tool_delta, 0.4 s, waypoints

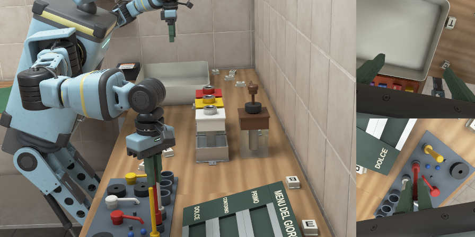R -90 531 1086, 0 100 0, -73 0 -68, 9. L -49 393 2197, 0 100 0, -4 0 -100, 110. Base. Camera 684, -2 33 94, 100 6 0

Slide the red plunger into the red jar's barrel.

R491487352501499485492 L500500500 B500500500
